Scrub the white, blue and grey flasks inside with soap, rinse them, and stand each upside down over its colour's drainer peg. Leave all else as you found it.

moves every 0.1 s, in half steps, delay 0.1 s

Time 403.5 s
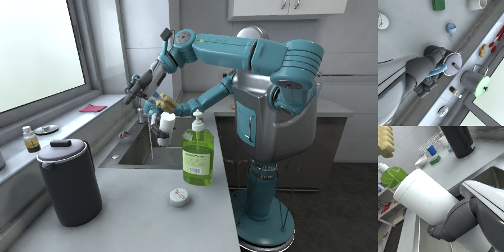C523 R472592455587529460452523415039t515521623i521576624m504574625e504587529 L447522379400500497499405532000t565404579i523456560m505457555e558510362

hold
hold
hold
hold
hold
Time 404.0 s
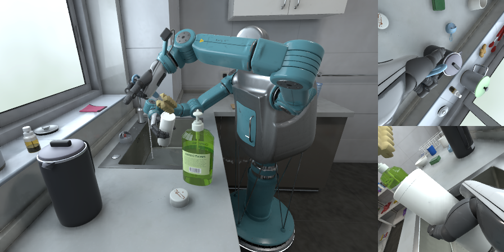C523 R472592455587529460452523415039t515521623i521576624m504574625e504587529 L447522379400500497499405532000t565404579i523456560m505457555e558510362

hold
hold
hold
hold
hold
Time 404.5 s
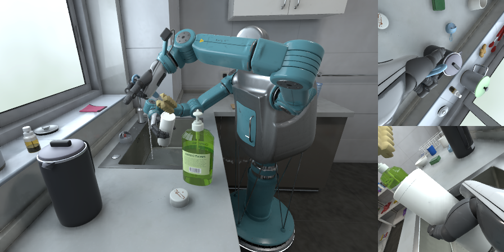C523 R472592455587529460452523415039t515521623i521576624m504574625e504587529 L447522379400500497499405532000t565404579i523456560m505457555e558510362

hold
hold
hold
hold
Rt504537487m501487495
